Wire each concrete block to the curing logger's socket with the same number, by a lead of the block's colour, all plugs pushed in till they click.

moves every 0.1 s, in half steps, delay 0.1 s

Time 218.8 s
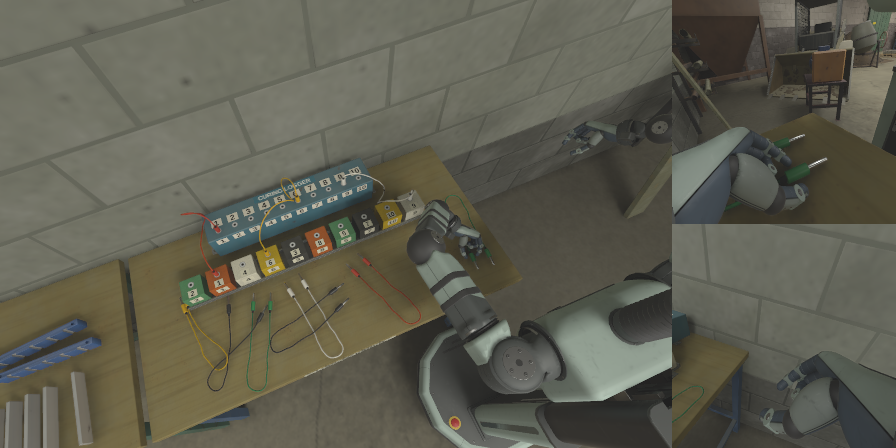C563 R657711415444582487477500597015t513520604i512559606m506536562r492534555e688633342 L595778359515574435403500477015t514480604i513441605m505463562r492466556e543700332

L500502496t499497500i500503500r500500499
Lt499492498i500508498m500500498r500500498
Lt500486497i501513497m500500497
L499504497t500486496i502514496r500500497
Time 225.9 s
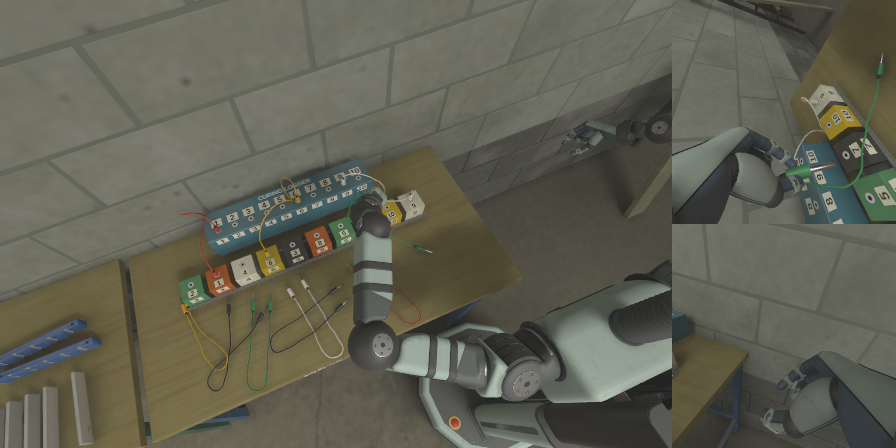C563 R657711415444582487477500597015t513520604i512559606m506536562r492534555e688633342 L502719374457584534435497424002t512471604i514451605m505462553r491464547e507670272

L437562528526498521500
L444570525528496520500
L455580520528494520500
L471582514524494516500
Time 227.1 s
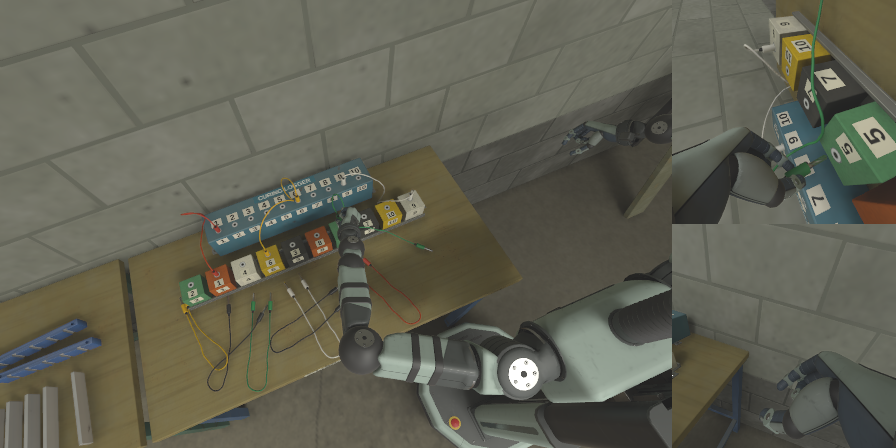C563 R657711415444582487477500597015t513520604i512559606m506536562r492534555e688633342 L489747380441564549439504421002t515471604i513450605m505462553r491463547e503687273

hold
L503496499
hold
hold
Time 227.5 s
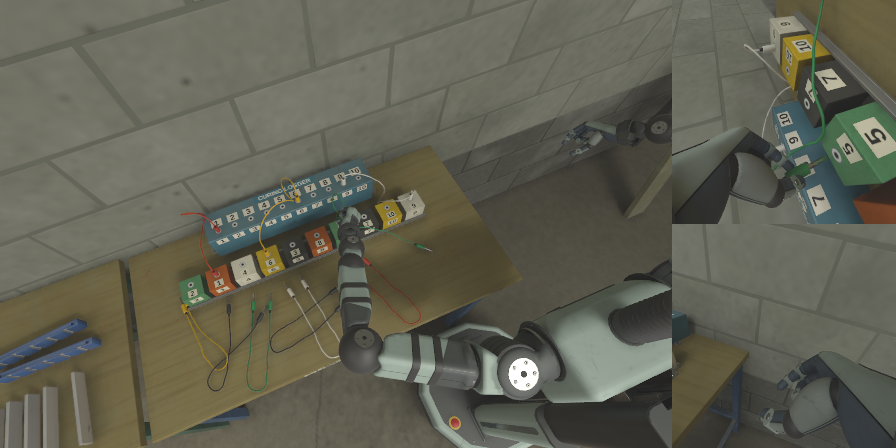C563 R657711415444582487477500597015t513520604i512559606m506536562r492534555e688633342 L489747380441564549439504421003t515471604i513450605m505462553r491463547e503687273

L503498499
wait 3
L506502496492500510500
L509506495486500518500
L506506496488500513500
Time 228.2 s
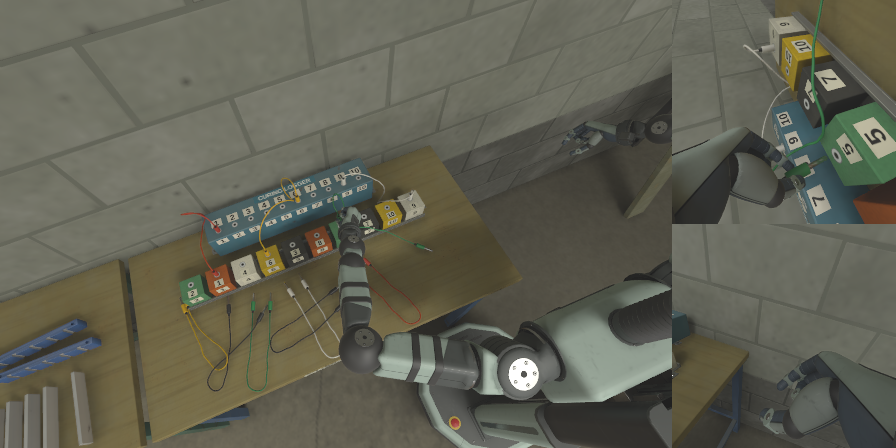C563 R657711415444582487477500597015t513520604i512559606m506536562r492534555e688633342 L489748380439564547439499421003t515471604i513450605m505462553r491463547e503685274

L503506497
L501508498
L501510498
L501508498
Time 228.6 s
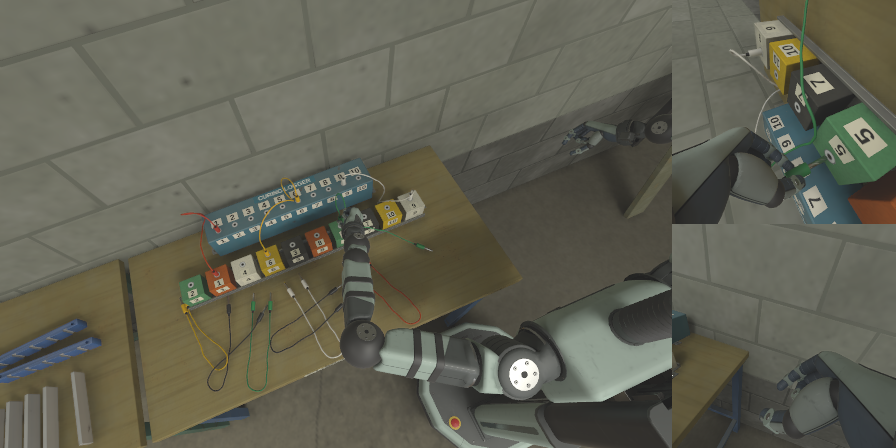C563 R657711415444582487477500597015t513520604i512559606m506536562r492534555e688633342 L490750380436563544439494421003t515471604i513450605m505462553r491463547e503685275

L501506498e499510502
hold
hold
hold
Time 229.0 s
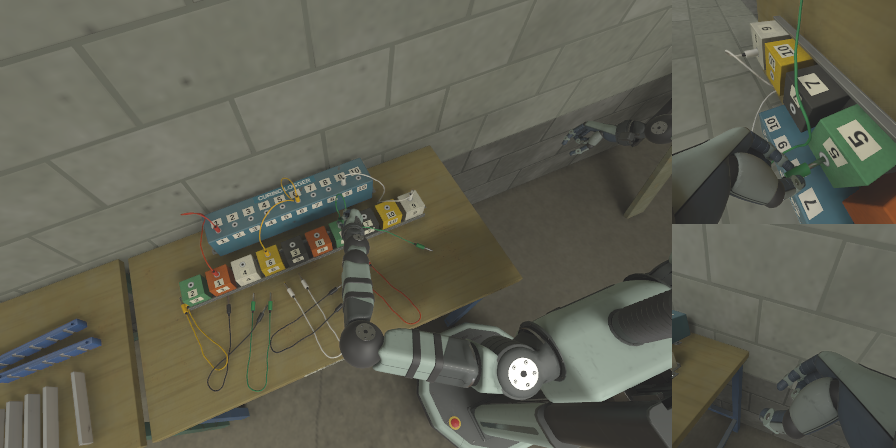C563 R657711415444582487477500597015t513520604i512559606m506536562r492534555e688634342 L490751380436563544439494421003t515471604i513450605m505462553r491463547e503686275

hold
L501500498t499491497
L500502500498500499500
L500508500
L503512499
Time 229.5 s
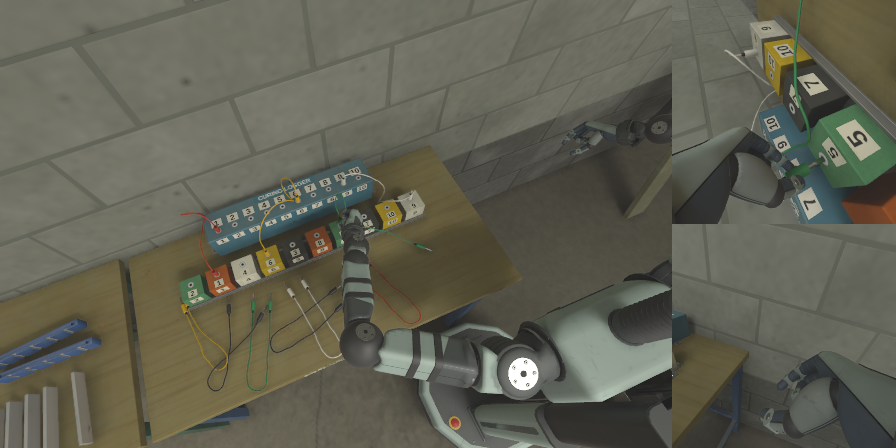C563 R657711415444582487477500597015t513520604i512559606m506536562r492534555e688634342 L489752380437564544439493421003t514471604i513450605m505462553r491463547e503686276

L503516499
L502516496t500492498
L500518496t502490497i502511496
L497520492t503488497i502513496
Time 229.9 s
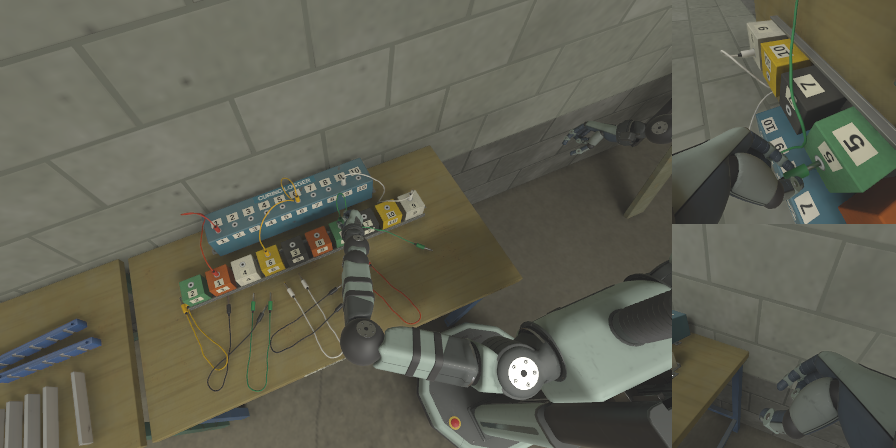C563 R657711415444582487477500597015t513520604i512559606m506536562r492534555e688634342 L490754380436563544439494421003t512471604i513450605m505462553r491463547e503687277

Lt504486495i502514495
L498512495t505484494i503515494
Lt503488496i502511496
Lt502495498i501506498m500500501r500501501
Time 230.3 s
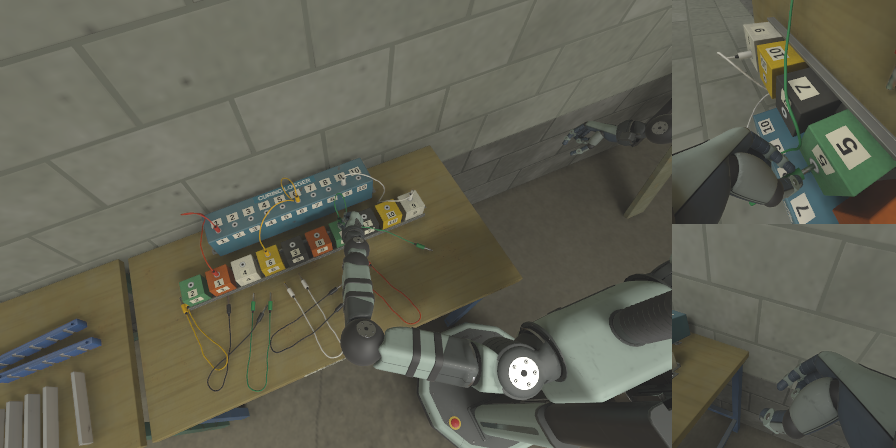C563 R657711415444582487477500597015t513520604i512559606m506536562r492534555e688634342 L490755380437563545439494421000t513469603i514453604m505462553r491463547e503688277

Lt501498499i500502499
L494500498t500501500i500500499
L494496498t499502500i500499500m500500499r500499499
L496494498i500499501m500500499r500499499
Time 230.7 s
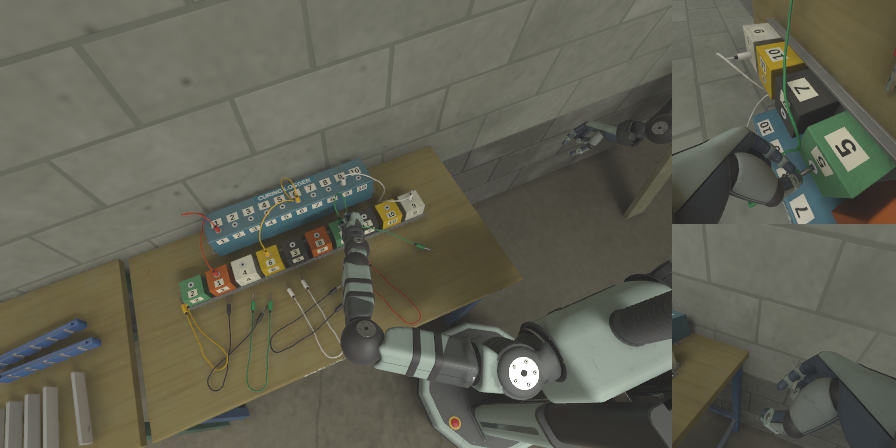C563 R657711415444582487477500597015t513520604i512559606m506536562r492534555e688634342 L490755379437564544439493421000t514468603i514453604m505462553r491464548e503688277

Lt499502501i500499501
L496496498t499503501i500498500
L496494498t499504501i500496500
L496480500506500496500t499508500i499491500m500501502r500501502
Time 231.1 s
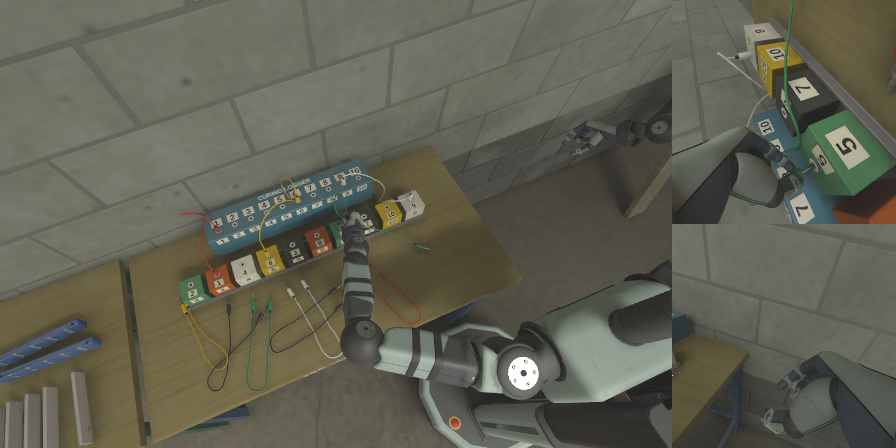C563 R657711415444582487477500597015t513520604i512559606m506536562r492534555e688634342 L490755379437564544439493421001t514471604i514451604m505462552r491463547e503687276

L496470500510500491500t499508501i498489501m500500504r500501504
L498476499508500490500m500500505r500501504
Lt500504501i499497501m500500505r500501505
Lt500502500m500500505
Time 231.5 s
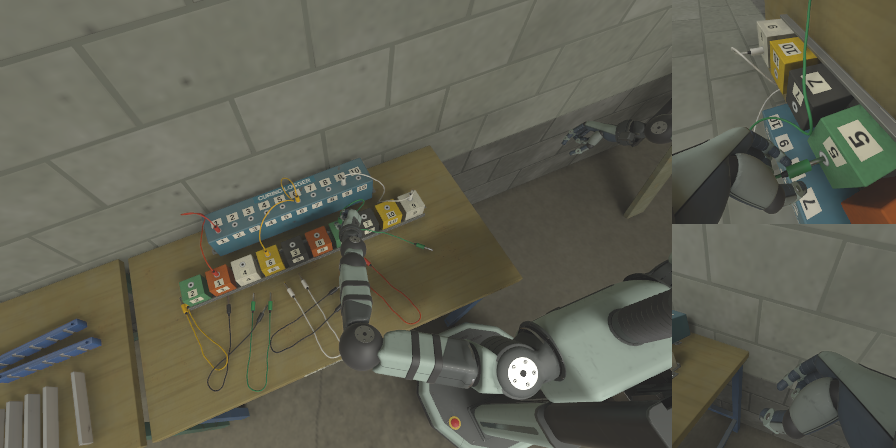C563 R657711415444582487477500597015t513520604i512559606m506536562r492534555e688634342 L489751380440565547439500421014t513478604i512440605m505463557r491464551e503687274

Lm500499503r501501504
Lm500500502
Lm500500502
Lr500501501
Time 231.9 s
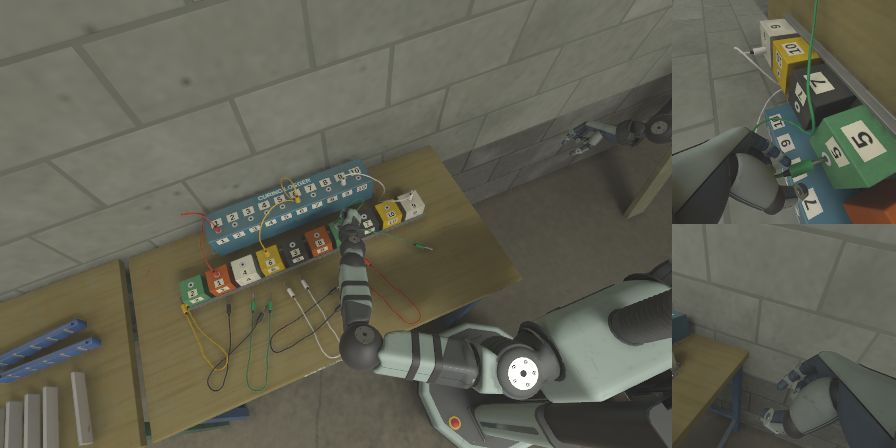C563 R657711415444582487477500597015t513520604i512559606m506536562r492534555e688634342 L489751380440565547439500421015t513480604i512441606m505463561r492466555e503687274

L503500499
L504504502m500500501
L505506504t500497500i500505499
L504504502t500496500i500507499
Lt500496500i500506500
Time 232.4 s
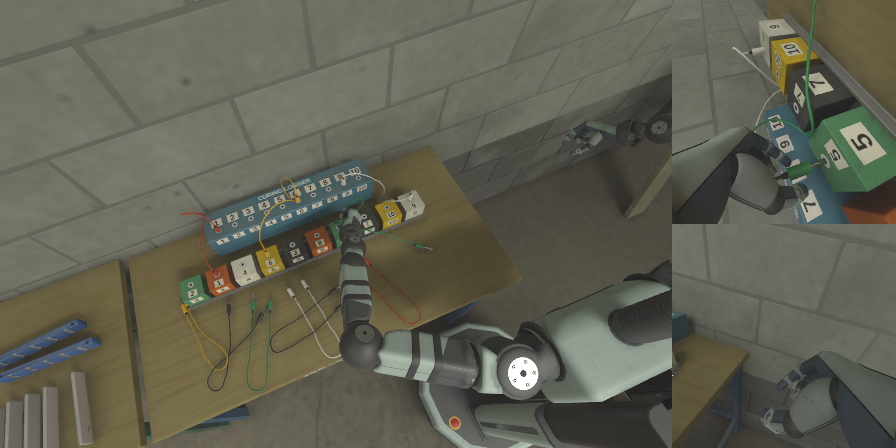C563 R657711415444582487477500597015t513520604i512559606m506536562r492534555e688634342 L489752380440565547439500421013t513479604i512443605m505463562r492467556e503687275

Lt500496500i501504500
L501496498t500496500i501504500
L501496498i501505500
Lt500496500i500505500
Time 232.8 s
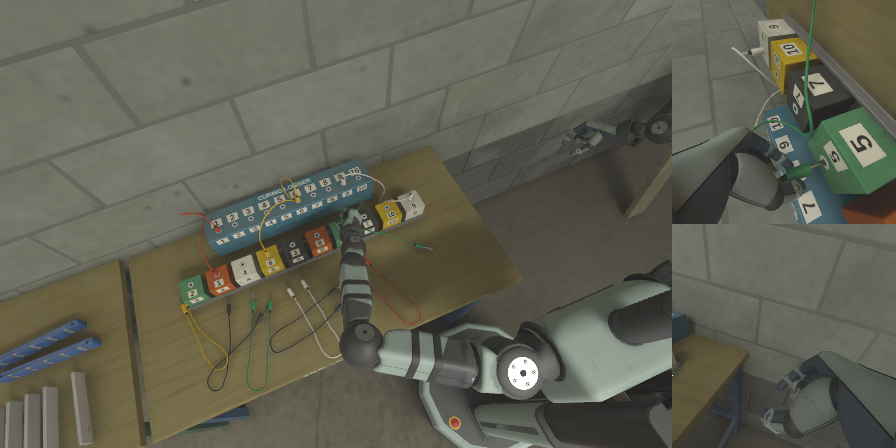C563 R657711415444582487477500597015t513520604i512559606m506536562r492534555e688634342 L489752380440565547439500421006t513474604i513449605m505463562r492467556e503687275

Lt500499500i500501500
L502498496t500491498i501509497m500501499r500500499
L500496494t501483494i503517493m500500497r500500497
L499498493t502478492i504521491
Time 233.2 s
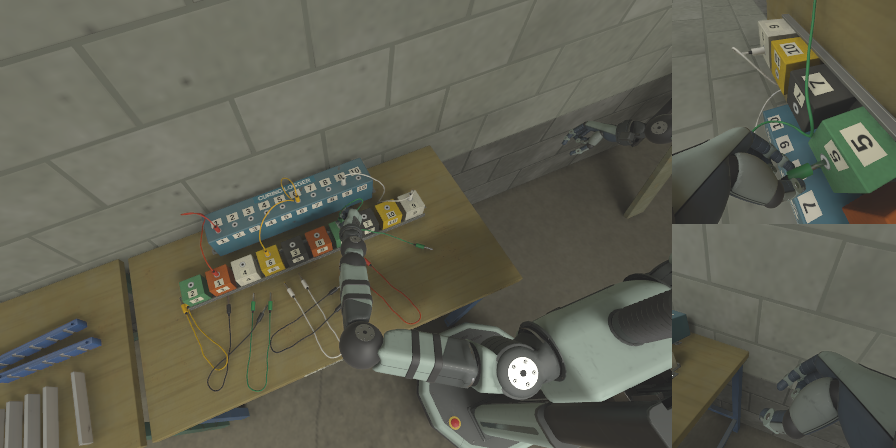C563 R657711415444582487477500597015t513520604i512559606m506536562r492534555e688634342 L489751380440565547439500421003t513472605i513451605m505463561r492467555e503687275

L498504495m500500497
L500508496m500500497r500500498
L503508499t502480492r500500498
L503510499m500500497r500500498
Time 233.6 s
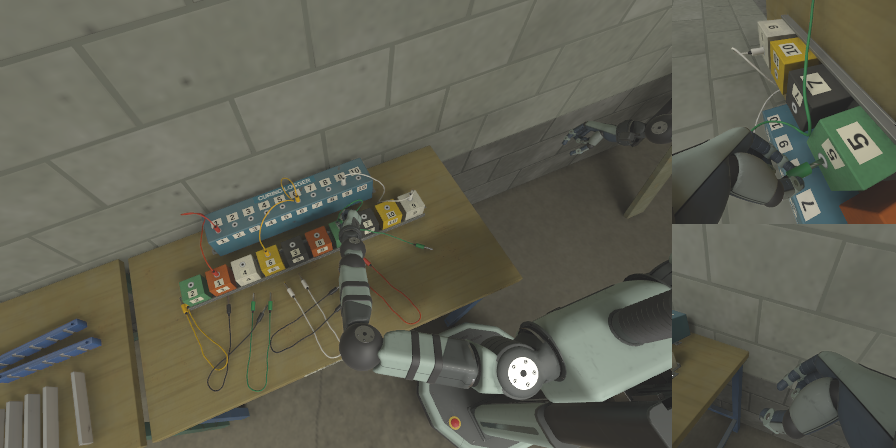C563 R657711415444582487477500597015t513520604i512559606m506536562r492534555e688634342 L489752380440565547439501421002t513472604i513451605m505463558r492466552e503688275

L500512500
L498512499m500500498r500500498
L498514495m500500498r500500498
L499516493
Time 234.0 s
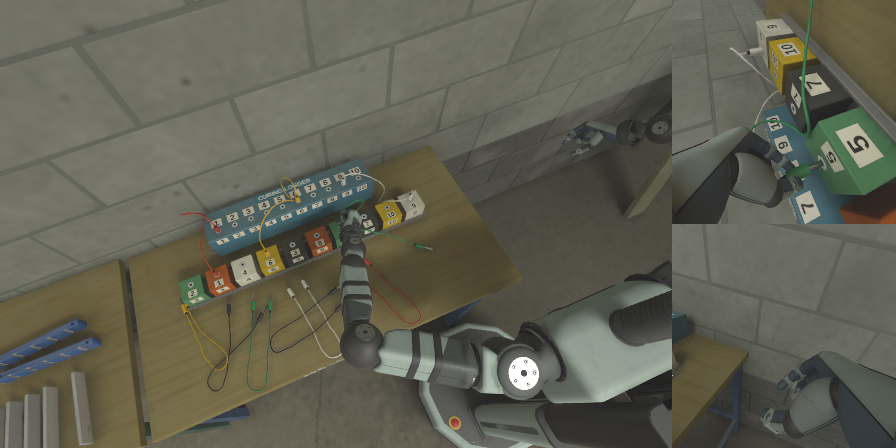C563 R657711415444582487477500597015t513520604i512559606m506536562r492534555e688634342 L489753380440564548439501421002t511471604i513451605m506463556r492466550e503688275

L500518494m500500498r500499498
L501514498
L501510498
hold
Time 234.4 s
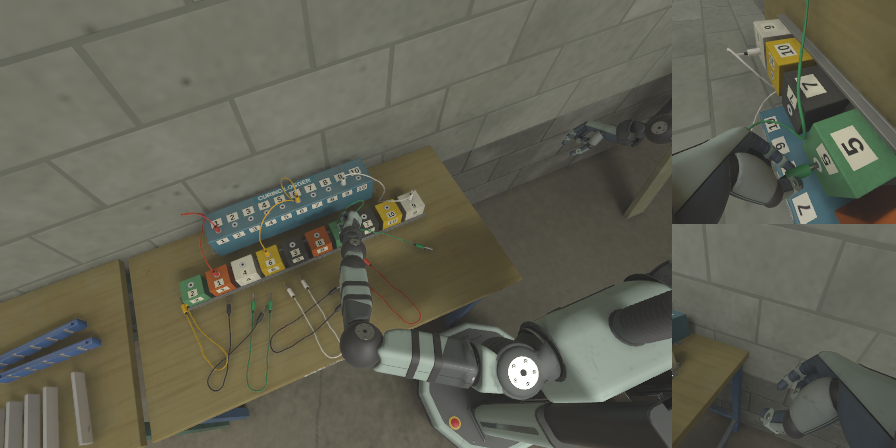C563 R657711415444582487477500597015t513520604i512559606m506536562r492534555e688634342 L489754380440564548439501421002t511471604i513451605m506463554r492466548e503689276

Lm500499499r500499499
L498510495
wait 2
L498504495t503485495i503516494r500499500
L498498495t501495499i501505499r500499500
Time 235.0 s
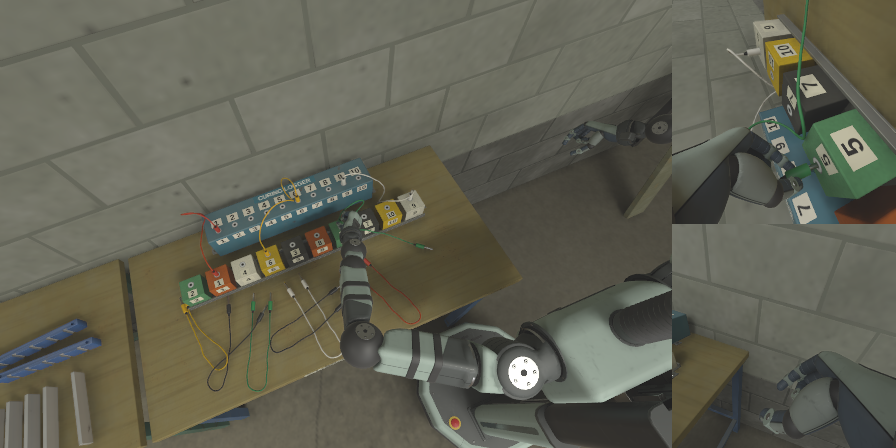C563 R657711415444582487477500597015t513520604i512559606m506536562r492534555e688634342 L489754380440564548438501421002t511471604i513451605m506462553r492465547e503689276

Lt500501500i500499500r500501500
L501496498r500501500
L499482502
L498470506t501496499i501506498m500502510r500501508
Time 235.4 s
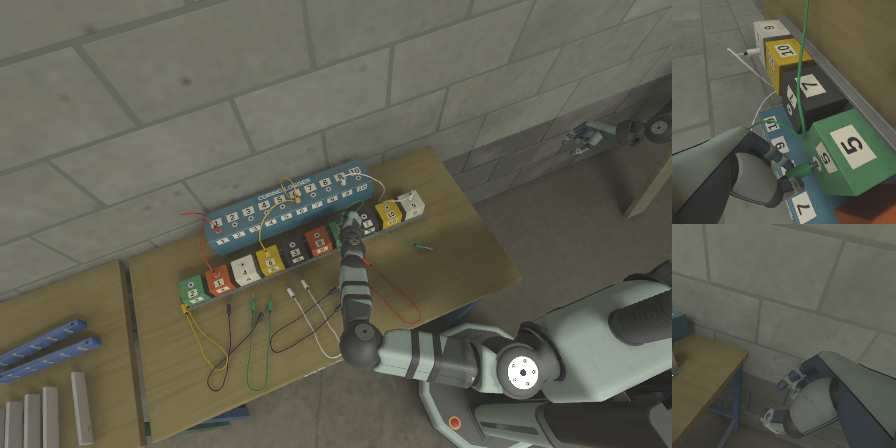C563 R657711415444582487477500597015t513520604i512559606m506536562r492534555e688634342 L489753380440565547439500421005t512473604i513448606m506462553r492465547e503688275

L498474504t502488497i502514496m500502508r500501507
Lt503481493i504520492m500501504r500500504
L503498499t502481492i503518492m500500497r500500498
Lt501488496i502511496m500500497
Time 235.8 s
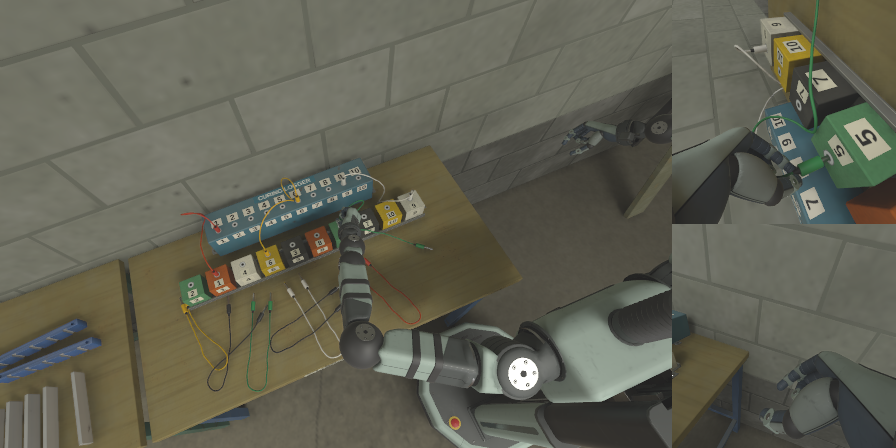C563 R657711415444582487477500597015t513520604i512559606m506536562r492534555e688634342 L489750381440565547439500421000t513468603i514455604m506464559r492466553e503687275

Lt501494498i501505498m500500497r500500498
Li501506498m500500497r500500498
L501500498t501493498r500500498
L501502498m500500498
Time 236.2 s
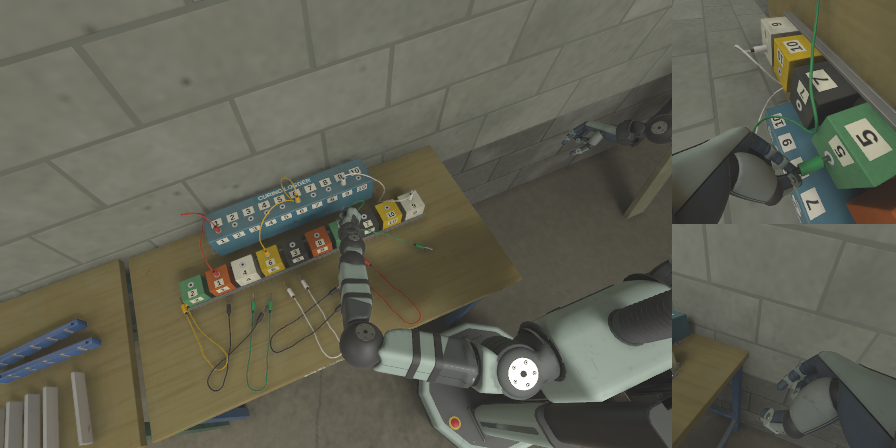C563 R657711415444582487477500597015t513520604i512559606m506536562r492534555e688634342 L489750381440565547439500421000t513468603i514455605m506464555r492466550e503687275

L502510496
L500520494t501491497i501508497m500499499r500499499
L500530489t502490497i502510496
L499538487t503488496i502513495m500499499
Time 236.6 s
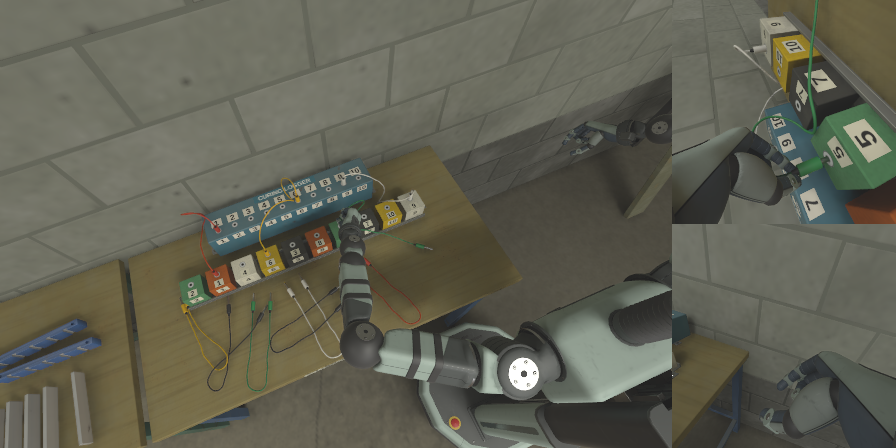C563 R657711415444582487477500597015t513520604i512559606m506536562r492534555e688634342 L489751381440564548439501421000t511467603i514455605m506463554r492465548e503687275

L499546487t504486495i503514494r500499499
L498554484t504485494i503516493
L499560482t505483493i503519491e498522504
L498568478
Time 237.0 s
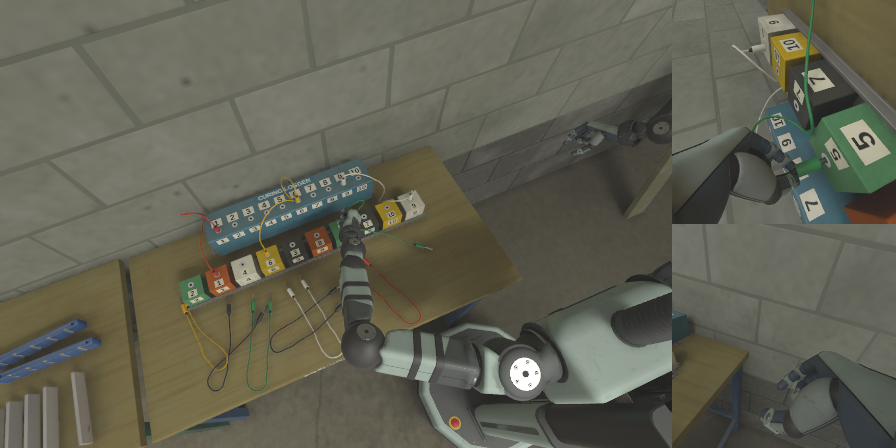C563 R658711415444582487477500597015t513520604i512559606m506536562r492534555e688634343 L489752381439562550439504421000t509467603i516454605m506462553r492464547e503689276

L497554481i503521490
L499536482t512483494
L499516487
L499502493
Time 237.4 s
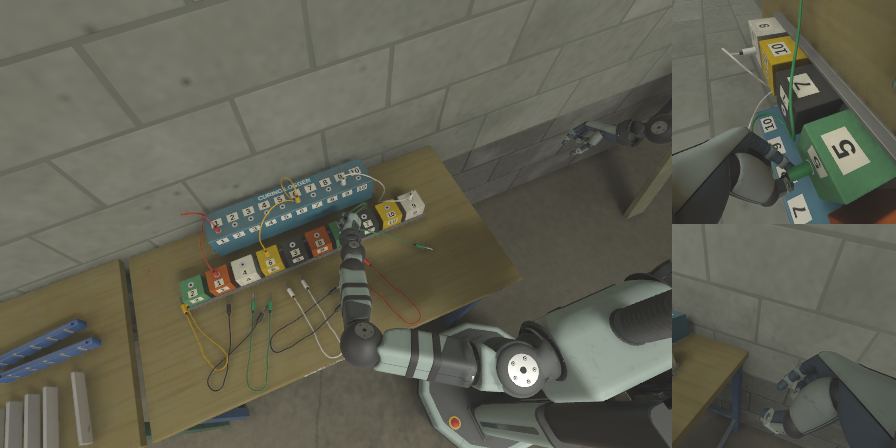C563 R657711415444582487477500597015t513520604i512559606m506536562r492534555e688634343 L489757380440563549438503421000t502465602i513452605m506462553r492464547e503690276

L501490498
L501480498
L503480497
hold
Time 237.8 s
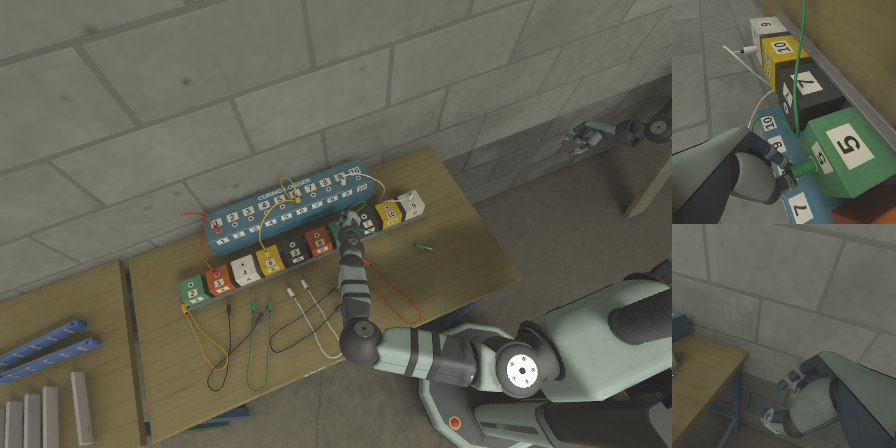C563 R656711416444582487477500597015t513520604i512559606m506536562r492534555e688633342 L488755381440565547439500421000t509464603i514453605m506462553r492464547e503689276

hold
hold
hold
L510494496i503517492
Lt503492496i502510495m500500502r500500501
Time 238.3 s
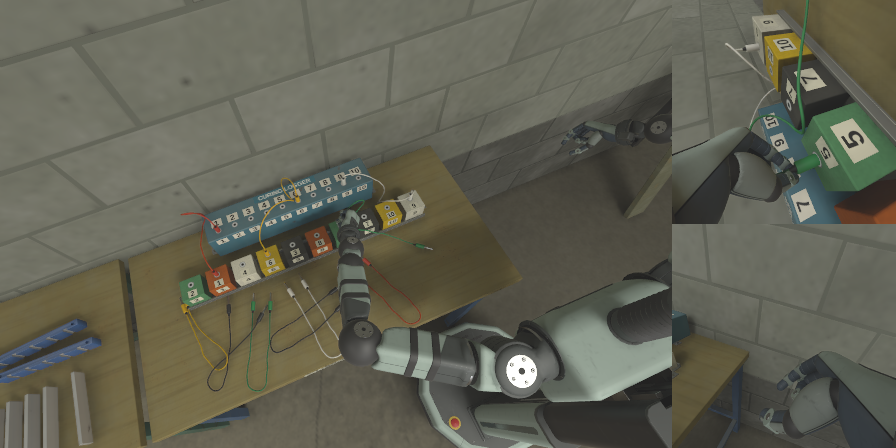C563 R656711415444582487477500597015t513520604i512559606m506536562r492534555e688633342 L488754381440565547439500421000t511464603i514457604m506462553r492464547e503688276

Lt502506500i500496500m500500504r500501504
Lt501515502i498486501m500502507r499500506
Lt501517502i498484501m499501507r500502507
Lt501516501i499485501
L503492497t500507500i499494500
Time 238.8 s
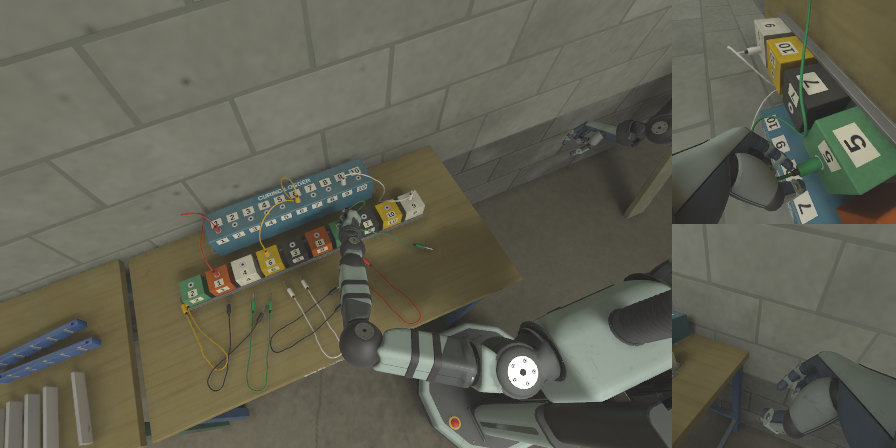C563 R657711415444582487477500597015t513520604i512559606m506536562r492534555e688633342 L489753380440565547439500421016t513481604i513441605m505464561r492466555e503688276

L507484494t500501500i500499500m500500502
L513474488m500500501
L517468485
L517466485499494491500
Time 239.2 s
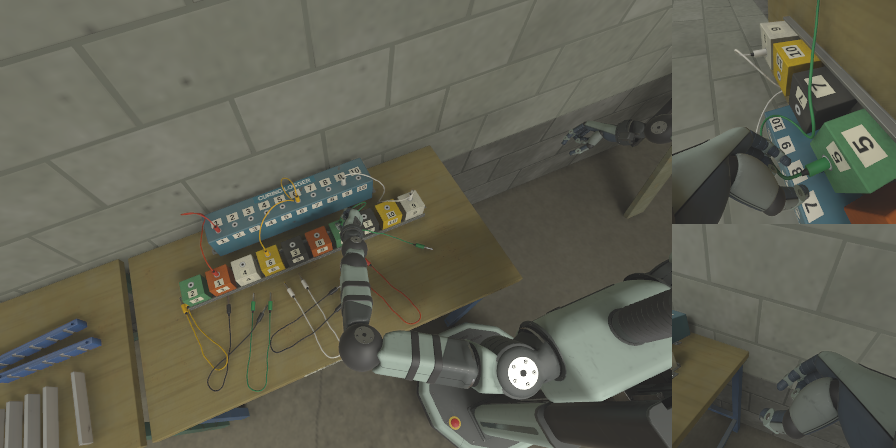C563 R657711415444582487477500597015t513520604i512559606m506536562r492534555e688633342 L491749379440565547439500421016t513481605i513440605m505464562r492466555e503687273

L516466487498488480500
L516466487497482471500
L517466485497480466500
L517466485497480464500
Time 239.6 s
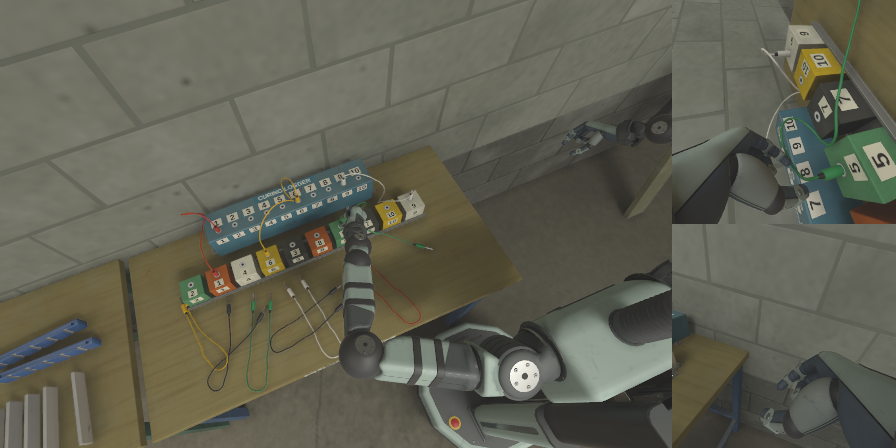C563 R657711415444582487477500597015t513520604i512559606m506536562r492534555e688633342 L494743376448576539449510414016t513480605i513441605m505464562r492466555e503684269

L517466485497480466500
L515466485497480466500
L515468485497480466500
L515468485498480467500
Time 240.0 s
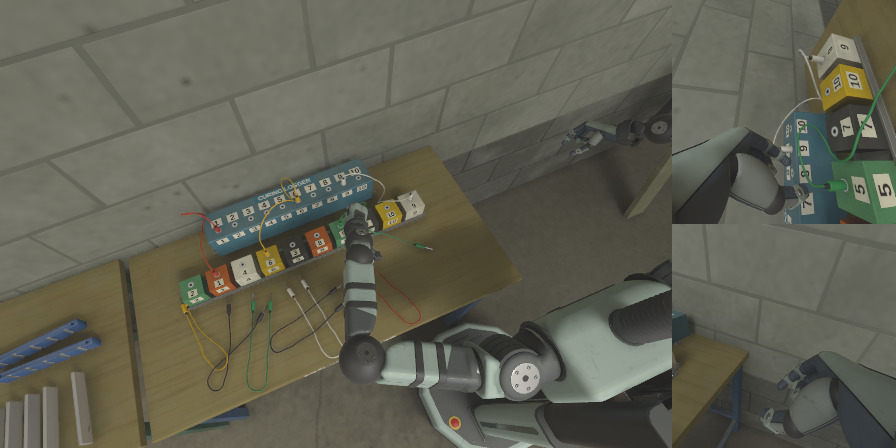C563 R657711415444582487477500597015t513520604i512559606m506536562r492534555e688633342 L498735373466589530469519407016t513480605i513441605m505464562r492466555e503682267

L517468485498480467500
L515470485497480466500
L515468485497480464500
L515468485497478466500
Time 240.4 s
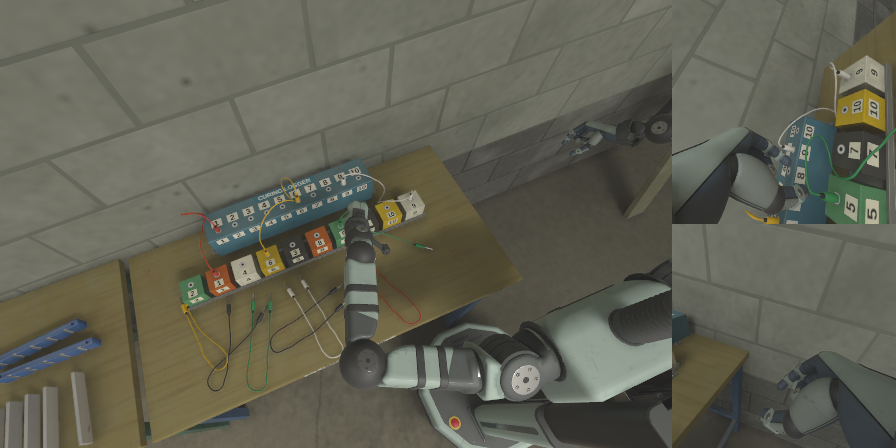C563 R657711415444582487477500597015t513520604i512559606m506536562r492534555e688633342 L502729370485596525489523403016t513480605i513441605m505464562r492466555e503681265

L516468483497480466500
L516470483497480466500
L516472483497480466500
L516470483498480467500e499506491
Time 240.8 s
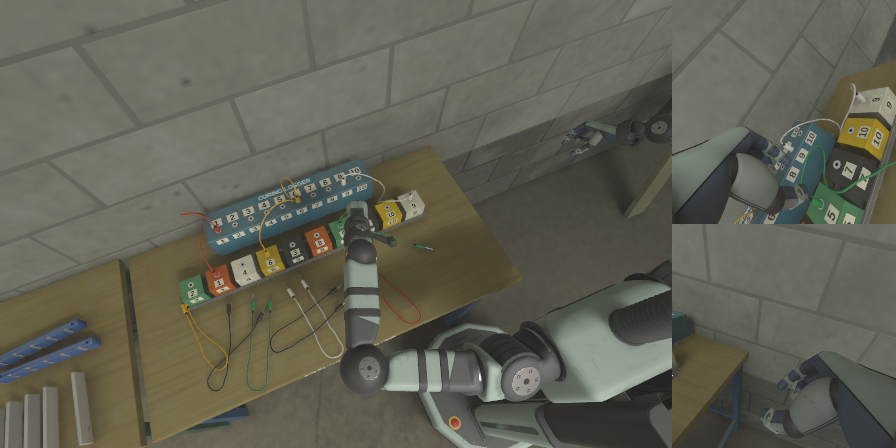C563 R657711415444582487477500597015t513520604i512559606m506536562r492534555e688633342 L505724367503598522506522403016t513480605i513441605m505464562r492466555e504680263

L516470483499480465500
L516472483497480464500
L518470483497480466500
L516472481497480466500
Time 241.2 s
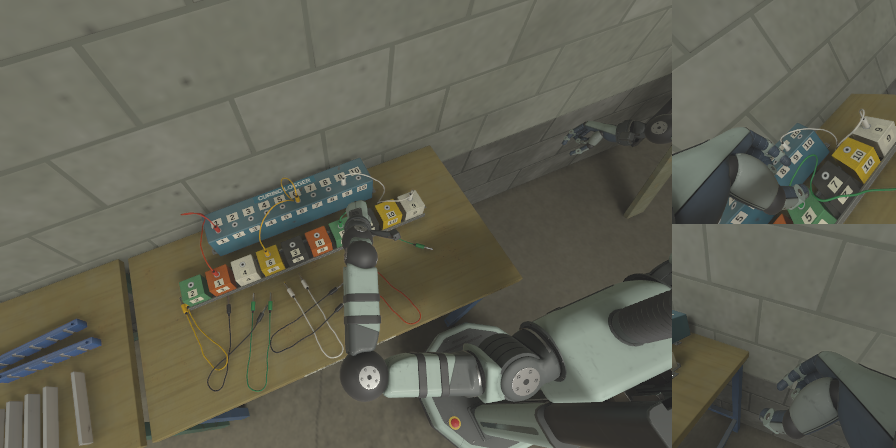C563 R657711415444582487477500597015t513520604i512559606m506536562r492534555e688634342 L509718364524594523526516405016t513480605i513441605m505464562r492466555e504681260

L516472481497480466500
L516474483497480466500
L513480484498480467500
L510484487499482471500
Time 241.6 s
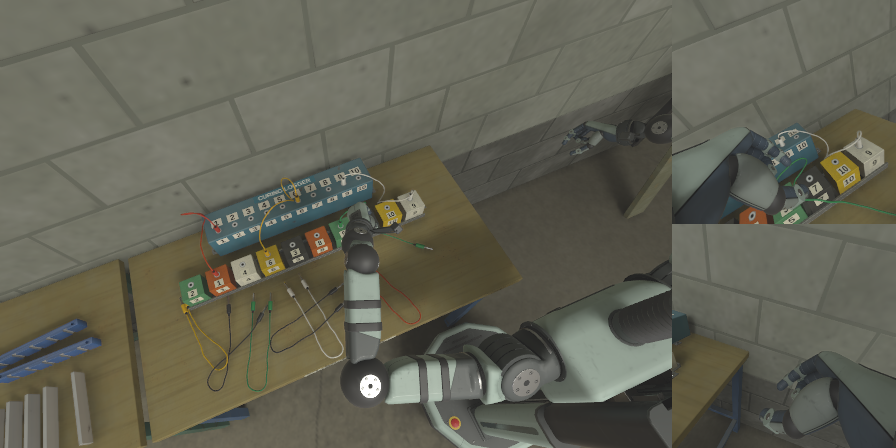C563 R657711415444582487477500597015t513520604i512559606m506536562r492534555e688634342 L513712360544585527545505411016t513480605i513441605m505464562r492466555e504682257

L506488490498486478500
L506492496499492487500
hold
hold
